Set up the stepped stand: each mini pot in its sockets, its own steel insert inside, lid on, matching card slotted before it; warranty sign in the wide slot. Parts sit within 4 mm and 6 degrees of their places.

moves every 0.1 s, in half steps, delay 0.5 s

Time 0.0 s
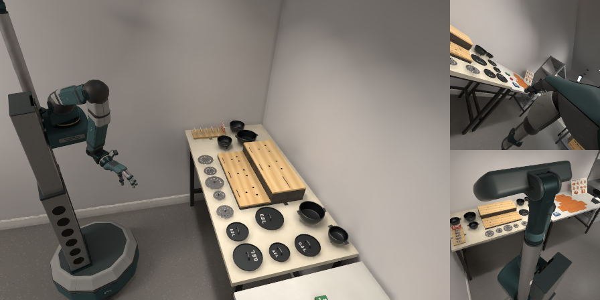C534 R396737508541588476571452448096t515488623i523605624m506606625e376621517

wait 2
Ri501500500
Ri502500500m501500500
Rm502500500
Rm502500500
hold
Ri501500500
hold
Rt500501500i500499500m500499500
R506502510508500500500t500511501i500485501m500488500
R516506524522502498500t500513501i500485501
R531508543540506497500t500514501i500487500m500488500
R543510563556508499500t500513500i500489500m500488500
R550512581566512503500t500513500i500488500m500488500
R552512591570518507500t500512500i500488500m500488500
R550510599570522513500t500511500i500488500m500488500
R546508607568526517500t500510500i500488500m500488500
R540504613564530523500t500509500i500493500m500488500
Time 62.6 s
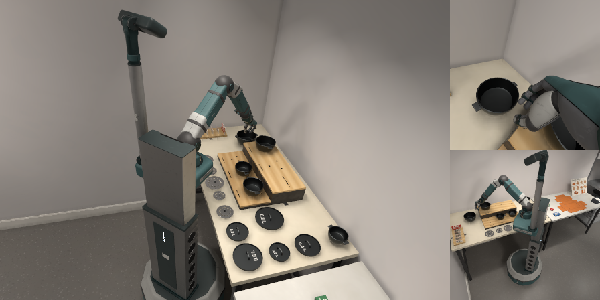C534 R554745665484596522581500559022t515529624i524565626m506565625e507631582

R409568566527470463500
R427558551523478472500
R449546537518484480500
R474526520510492490500
R490510506
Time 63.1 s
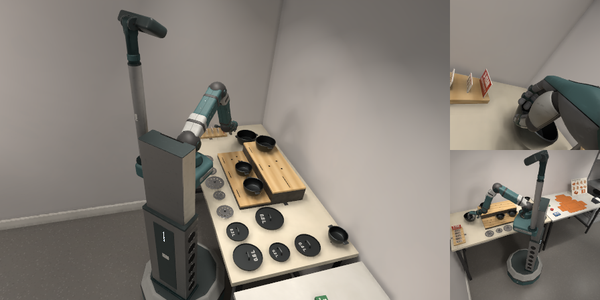C534 R529761686509590543545458579022t515529624i524565626m506565625e499646598

hold
R498500500500500500500
R500500500498500502500
R500496498494504512500
R500490496486508524500
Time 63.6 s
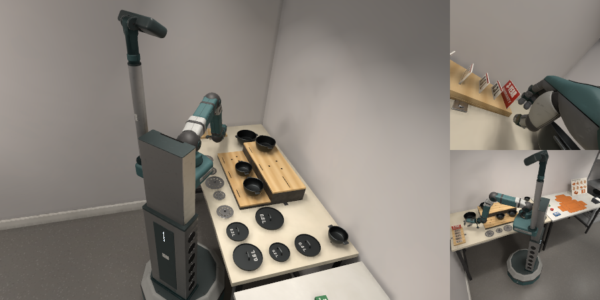C534 R516771696518580558522440577022t515529624i524565626m506565625e493666608

R500484492477512538500
R498480488471520549500
R498478486465526555500
R498478486463530555500
R498478486461534553500
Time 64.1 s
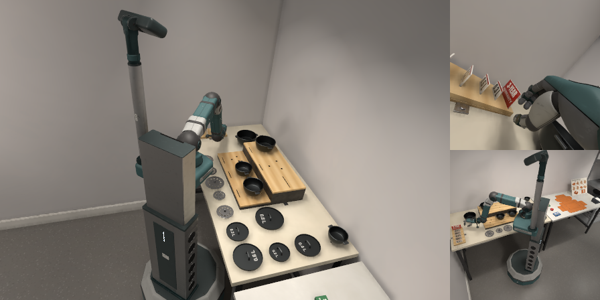C534 R515771696514582555527443578022t515529624i524565626m506565625e493665607

R498480484459538551500
R498480484459542547500
R498480484459544543500
R496480484457546539500
R496482484455548535500
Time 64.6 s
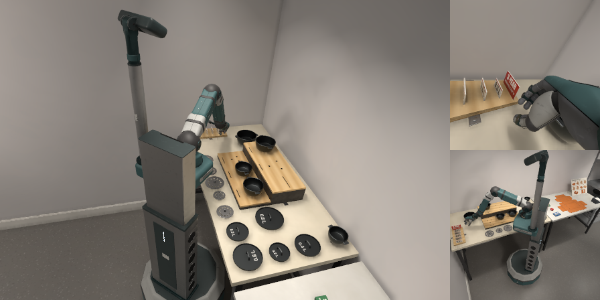C534 R513766692481594530562487578022t515529624i524565626m506565625e492652603

R496484484455548529500
R494484484456544523500
R494488486464536517500
R496492490474526510500
R498496494484512504500
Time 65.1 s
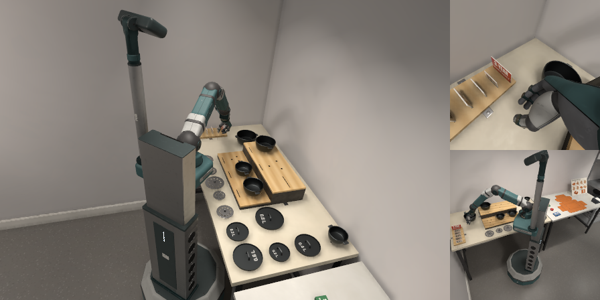C534 R510761687452587510581541541022t515529624i524565626m506565625e492648601

hold
hold
R500500500500500500500
hold
hold
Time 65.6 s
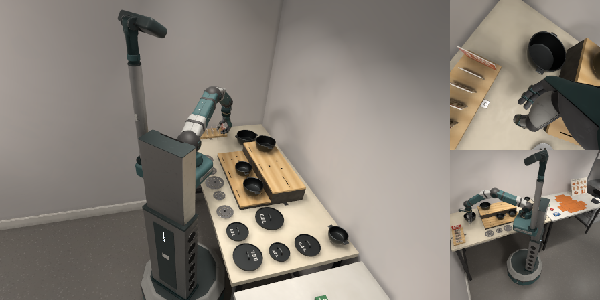C534 R509757683440580502580560497022t515529624i524565626m506565625e493656604

B491500500
B477500500
B461500500
B450500500
B445500499
B445500499
B451500499
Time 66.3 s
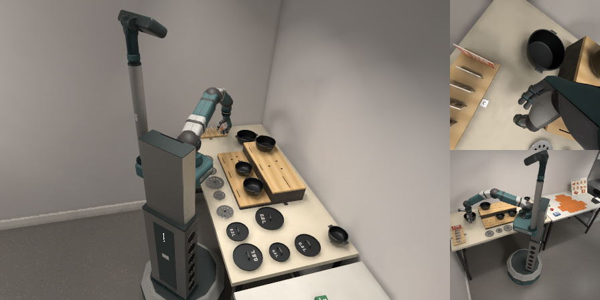C534 R508758683439579501579561496022t515529624i524565626m506565625e493657604

B461500500
B477500500
B493500503
B510500512
B524501528
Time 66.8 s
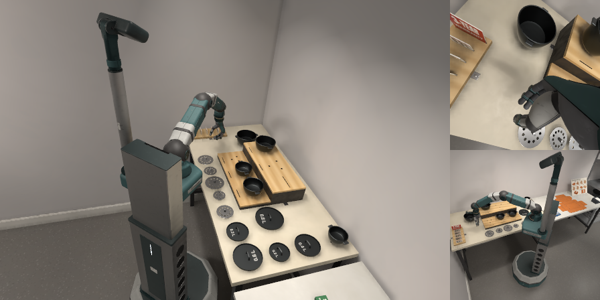C534 R495757660439580501580561496022t515529624i524565626m506565625e480657582

R498502504 B537501545
R496502504 B546502557
R498502502 B554503565
R498502500500498500500 B558504570
B557504569
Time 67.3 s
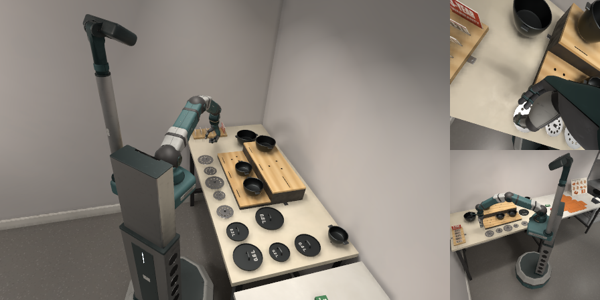C534 R488757652439580500580561497022t515529624i524565626m506565625e474657574

R498500500 B553503564
B546503554
B536502543
R502498500 B523501527
R504496498 B510501510
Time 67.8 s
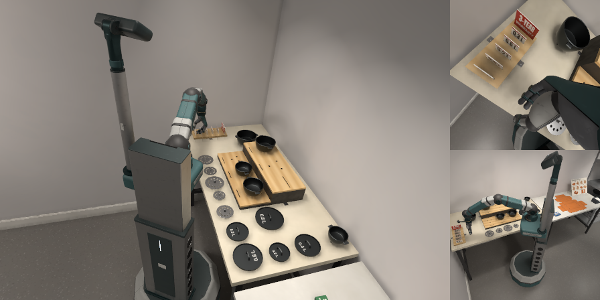C534 R461757681441580487578561514022t515529624i524565626m506565625e464657601

R506496496500502500500 B503501496
B502500484
B505500473
R502502504 B507500462
R504502502 B509500451
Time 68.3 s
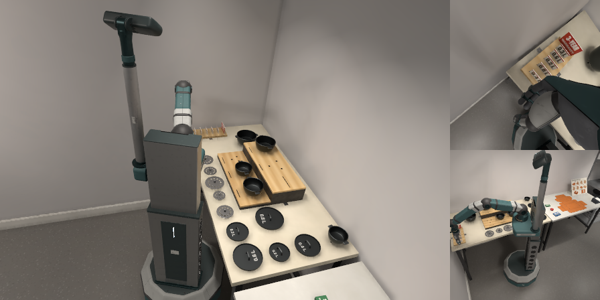C534 R433757702444580476574561529022t515529624i524565626m506565625e451657623

B510500442
B512500434
R502500500 B513500428
B514499423
B514499420
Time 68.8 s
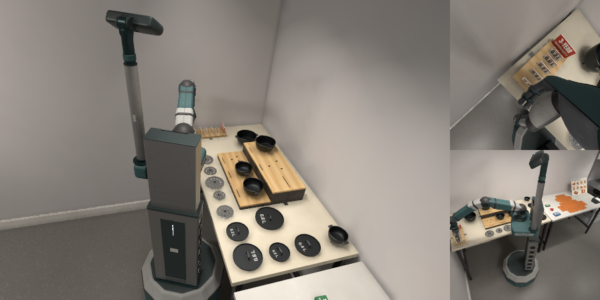C534 R446757705443580480576561523022t515529624i524565626m506565625e458657626

B515499419
B515499419
B514499421
B513499425
B513499431
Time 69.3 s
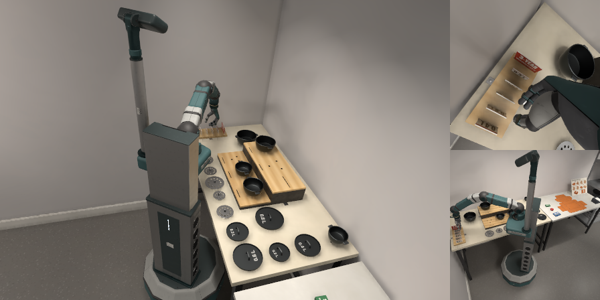C534 R492757709440580495579561504022t515529624i524565626m506565625e484657629

B512500439
B510500448
B508500457
R498498500 B506500467
B504500479
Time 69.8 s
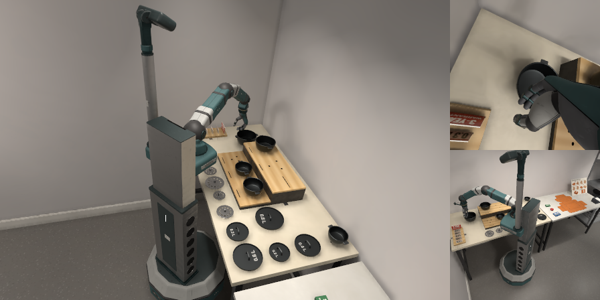C534 R544757699441580512577561481022t515529624i524565626m506565625e513657625

R496500502
hold
hold
hold
hold
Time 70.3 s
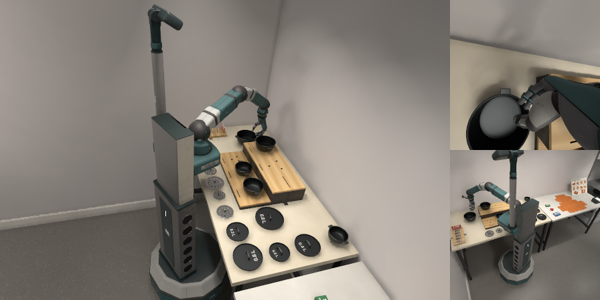C534 R574757685444580523572561467022t515529624i524565626m506565625e531657618

hold
R500524498
R500548496500502500500
R498558498
R496556502
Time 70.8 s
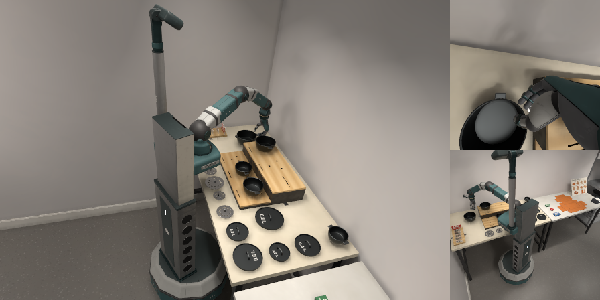C534 R576757684444580524572561466022t515529624i524565626m506565625e532657617

R492556502
R492556502502498498500
R492550502
R494538502
R496522502500500500500
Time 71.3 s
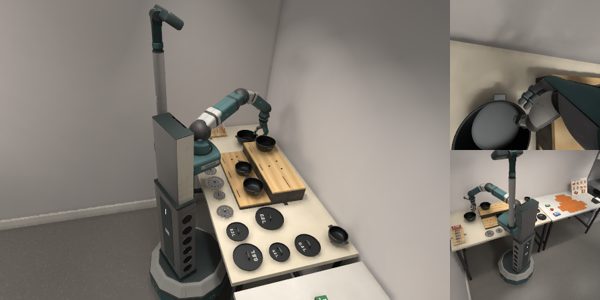C534 R576765684444579524572561465022t515529624i524565626m506565625e533662618

R500506500
R500500500
Rt500504500i500494500m501495500
R500500500
Rt500504500i500494499m500495500
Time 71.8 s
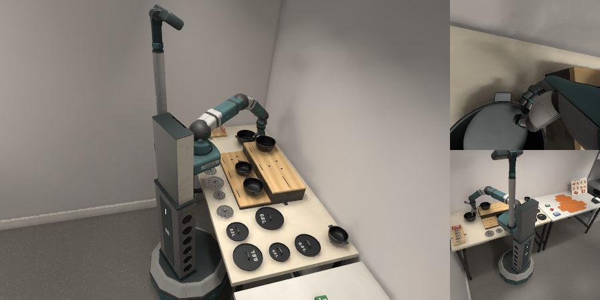C534 R574779684444580524572560467022t515529624i524565626m506565625e533671620

Rt500503500i500494499m500495500
Rt500498500i500499500m500495500
Rt500499500m500499500
Rt501508498i499496498m499497498
Rt502517495i498492497m499494496
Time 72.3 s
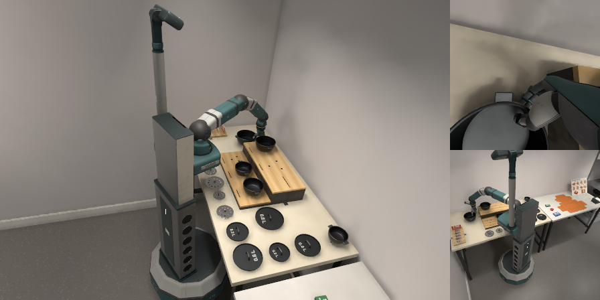C534 R574780684444580524572560467015t515531624i524561626m507562625e533672621

Rt502521493i498490496m499491495
Rt501515494i498490496
Rt500509497i498488496m500490495
hold
hold
R500478498
